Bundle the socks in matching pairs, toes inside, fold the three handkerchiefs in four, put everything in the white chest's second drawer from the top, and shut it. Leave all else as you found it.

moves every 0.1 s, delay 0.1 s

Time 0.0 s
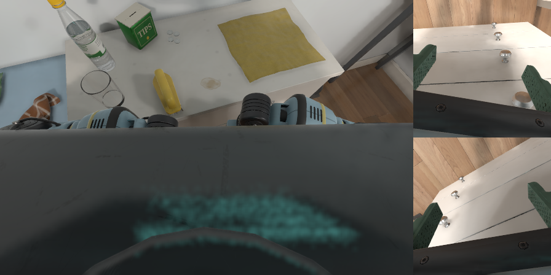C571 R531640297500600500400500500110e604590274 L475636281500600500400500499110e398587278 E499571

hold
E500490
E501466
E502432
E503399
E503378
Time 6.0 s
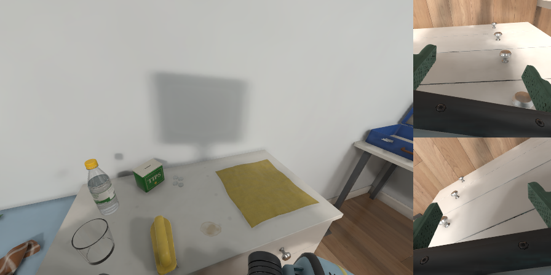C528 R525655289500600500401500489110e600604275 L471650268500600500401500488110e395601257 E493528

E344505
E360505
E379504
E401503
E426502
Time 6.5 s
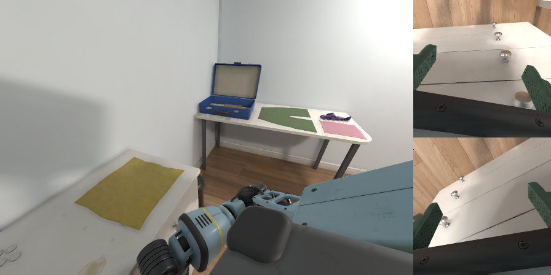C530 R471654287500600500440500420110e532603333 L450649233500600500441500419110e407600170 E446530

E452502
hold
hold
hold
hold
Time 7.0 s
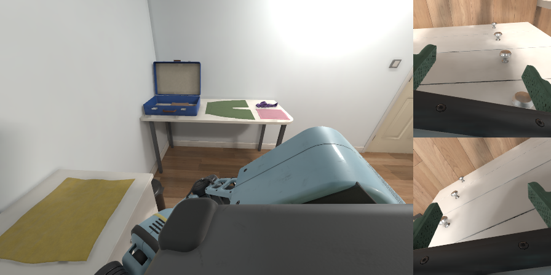C530 R456654277500600500464500407110e503603338 L450649220500600500465500406110e425600147 E430530

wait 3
E507501
E527503
E558508
E592513
E621517
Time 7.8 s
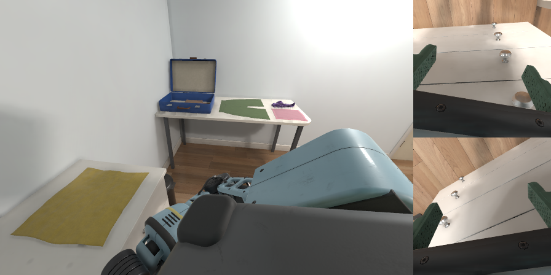C531 R463653283500600500452500412110e518603336 L450649227500600500453500412110e415600158 E438531

E641520
E650521
E648521
E634519
E609516
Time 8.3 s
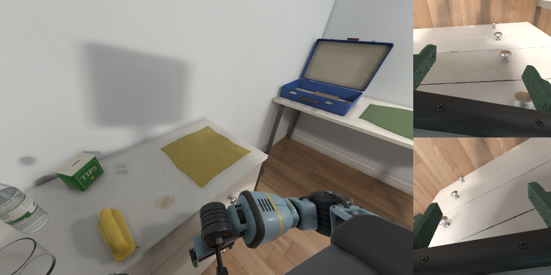C537 R511651294500600500405500469110e588600296 L463646262500600500405500468110e391597235 E481537

E575511
hold
hold
hold
hold
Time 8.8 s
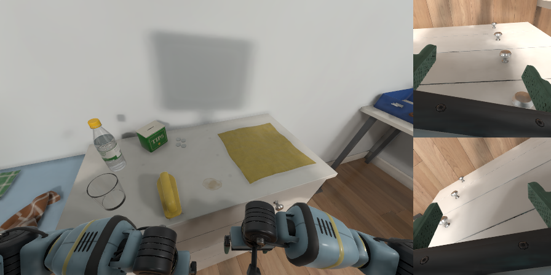C540 R532650287500600500400500501110e605599264 L476645273500600500400500500110e399596271 E500540

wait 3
B498500502
B489500508
B476500516
B463499525
B452498533
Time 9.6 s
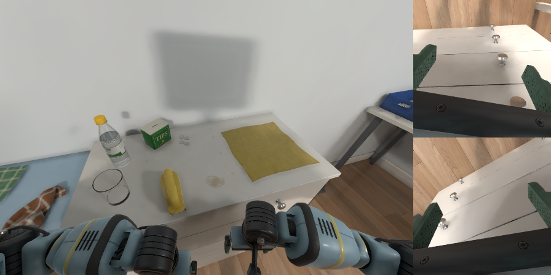C541 R532650287500600500400500501110e605599263 L476645272500600500400500500110e399596270 E500540

B443498539
B438498543
B437498544
B437497543
B441497541
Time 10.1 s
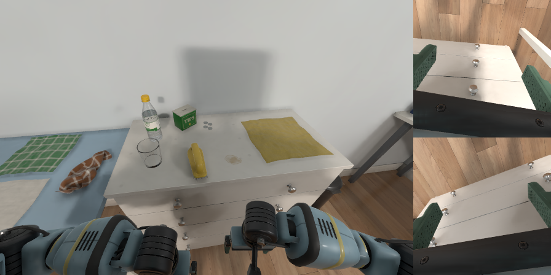C540 R532650287500600500400500501110e605599264 L476645273500600500400500501110e399596271 E500540

B448498536
B458499529
B470500522
B483500513
hold
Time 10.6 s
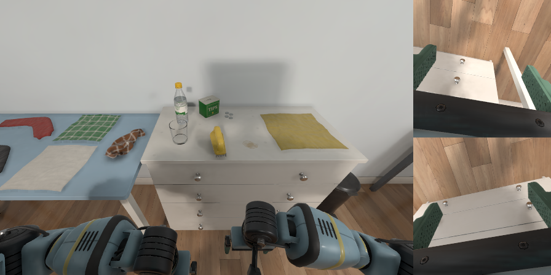C540 R532650288500600500400500501110e605599265 L476645273500600501400500501110e399596272 E500540

B500501500
B501502499
B500504500
B500506500
B500508500
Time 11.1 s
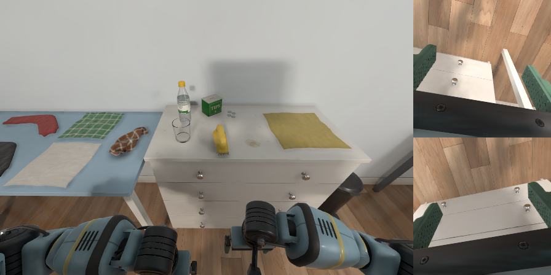C540 R532650287500600500400500501110e605599264 L476645273500600500400500500110e399596271 E500540

B500509500
B499510500
B499512500
B500513500
B500515500
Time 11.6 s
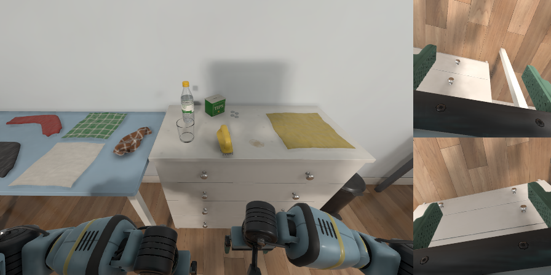C540 R532650287500600500400500501110e605599264 L476645273500600500400500501110e399596271 E500540

B500516500
B500518500
B500519500
B500521500
B500522500
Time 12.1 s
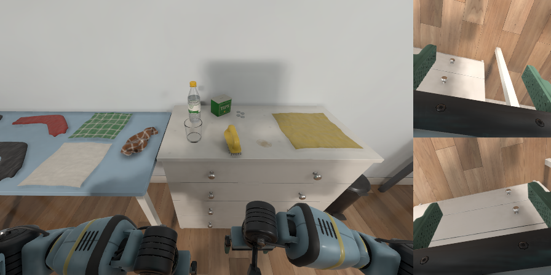C540 R532650287500600500400500501110e605599264 L476645273500600500400500500110e399596271 E500540

B500523500
B500524500
B500526500
B500527500
B500528500
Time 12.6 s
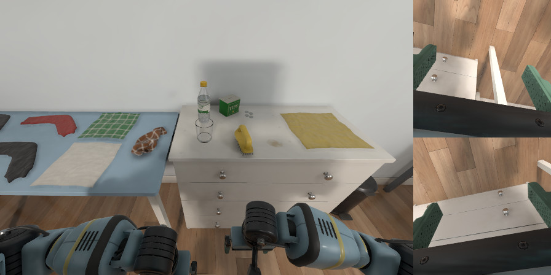C540 R532650287500600500400500501110e605599264 L476645273500600500400500500110e399596271 E500540

B500529500
B500530500
B500532500
B500533500
B500534500
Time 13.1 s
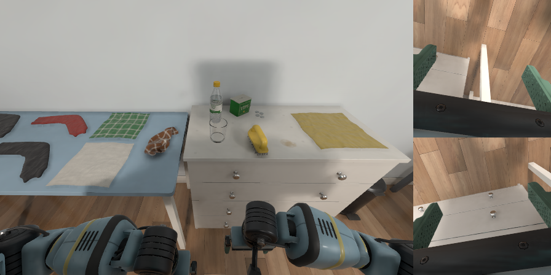C540 R532650287500600500400500501110e605599264 L476645273500600500400500500110e399596271 E500540

B500534500
B500535500
B500535500
B500536500
B500538500
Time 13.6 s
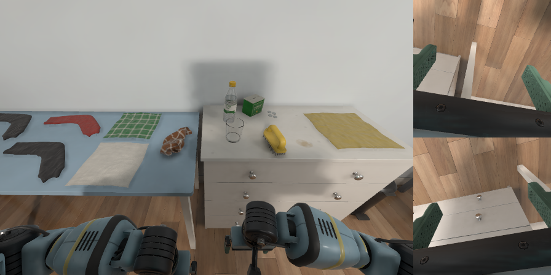C540 R532650287500600500400500501110e605599264 L476645273500600500400500501110e399596271 E500540

B500539500
B500539500
B500539500
B500540500
B500540500
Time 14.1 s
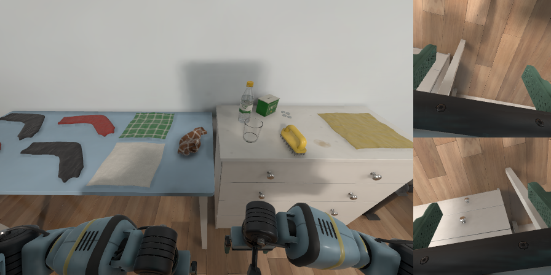C540 R532650287500600500400500501110e605599264 L476645273500600500400500501110e399596271 E500540

B500541500
B500541500
B500541500
B500541500
B500541500
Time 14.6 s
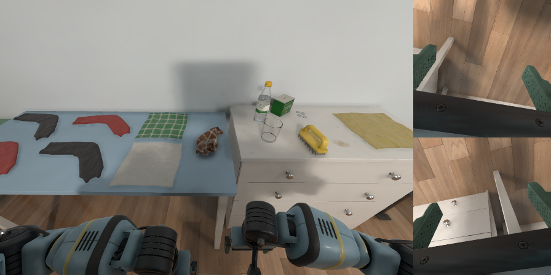C540 R532650287500600500400500501110e605599264 L476645273500600500400500500110e399596271 E500540

B500542500
B500542500
B500542500
B500542500
B500542500
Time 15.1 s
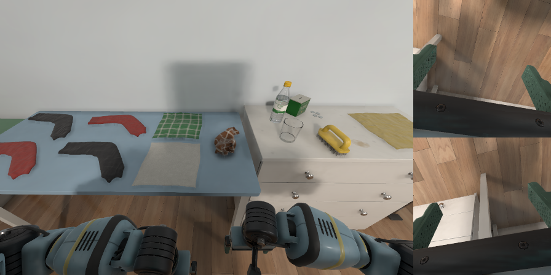C540 R532650287500600500400500501110e605599264 L476645273500600500400500501110e399596271 E500540

B500541500
B500541499
B500541499
B500541500
B500540501
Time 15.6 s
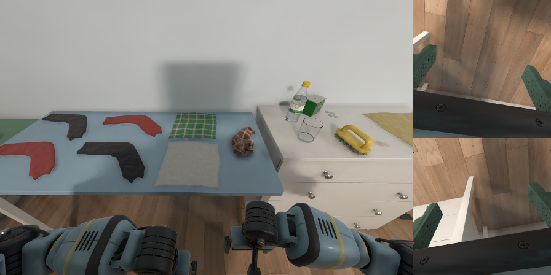C540 R532650287500600500400500501110e605599264 L476645273500600500400500500110e399596271 E500540

B500539500
B500539500
B500538500
B500538500
B500537500
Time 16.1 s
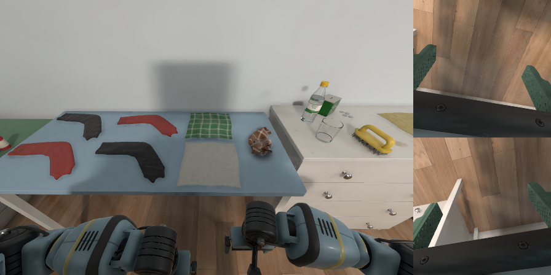C540 R532650287500600500400500501110e605599264 L476645273500600500400500500110e399596271 E500540

B500536500
B500535500
B500535500
B500534500
B500533500
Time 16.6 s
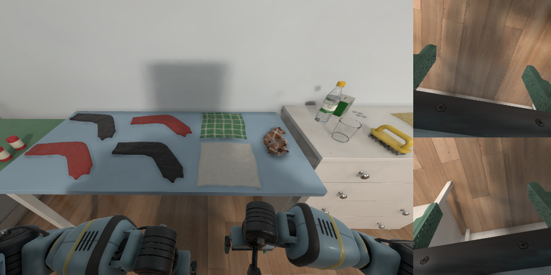C540 R532650287500600500400500501110e605599264 L476645273500600500400500500110e399596271 E500540

B500532500
B500531500
B500529500
B500528500
B500527500
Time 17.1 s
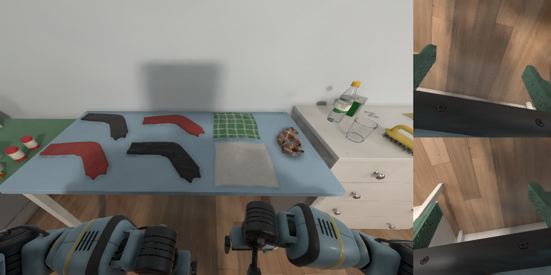C540 R532650287500600500400500501110e605599264 L476645273500600500400500501110e399596271 E500540

B500527500
B500526500
B500524500
B500522500
B500521500
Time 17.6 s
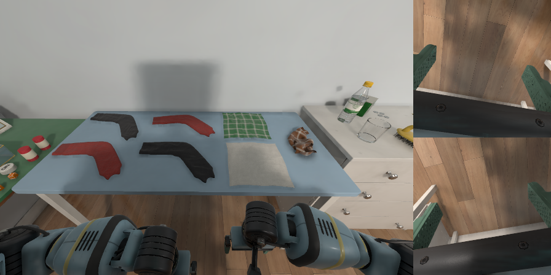C540 R532650287500600500400500501110e605599264 L476645273500600500400500501110e400596271 E500540

B500520500
B500518500
B500517500
B500515500
B500514500
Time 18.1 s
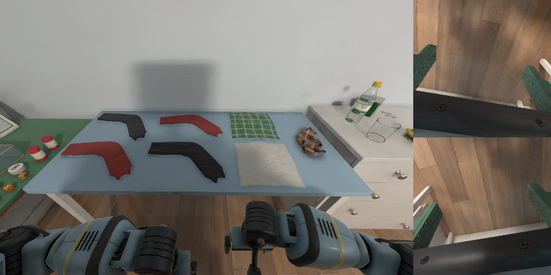C540 R532650287500600500400500502110e605599264 L476645273500600500400500501110e399596271 E500540

B500512500
B500511500
B500510500
B500508500
B500506500
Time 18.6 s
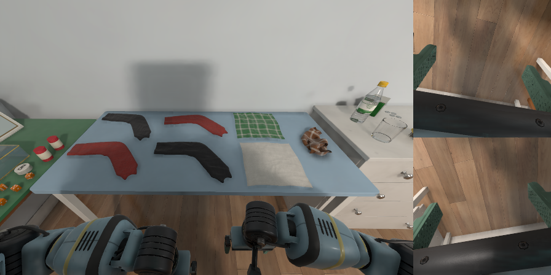C540 R532650287500600500400500501110e605599264 L476645273500600500400500501110e399596271 E500540

B500505500
B500503500
B500502500
hold
hold
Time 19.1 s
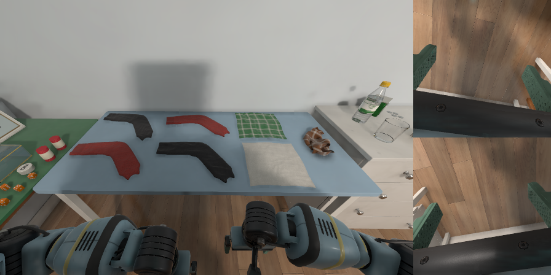C540 R532650287500600500400500501110e605599264 L476645273500600500400500501110e399596271 E500540

hold
R504486507500505500493 L496487511500500500493
R508472515500511500487 L491473523500499500487
R510465519500513500500 L489467528
R510466518500513500493e507478515 L490469528500499500493
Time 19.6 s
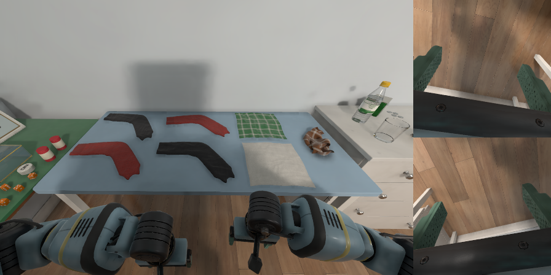C540 R534642291500600500401500512097e606597265 L474638279500600500400500500097e398593273 E500540

R510466518500513500500e509473517 L490468528
R510466518500513500494e509469517 L490468528500499500494e493473513
R510467517500513500500e509467517 L490469527e493472513
R510466518500513500493e508468515 L490468528500499500493e494470512
R510467517499513500500e507469512 L490468527e494470511
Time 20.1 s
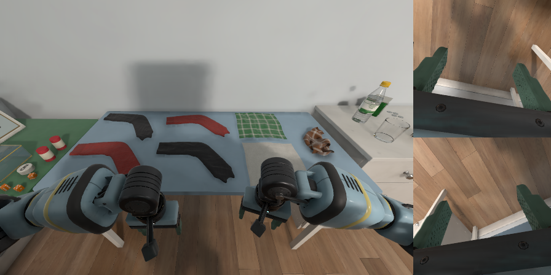C540 R540624301500600501406500535078e610583274 L469621294500600500400500499078e394580279 E500540

R510467518500513500492e507467511 L490469528500499500492e494466510
R512474518500513500500e507474506 L490478532e497473508
R514481519500514500491 L492485536500499501491
R516485520499515500500 L493488539500498501500
R516485520500515500492e505487500 L493489539500498500492
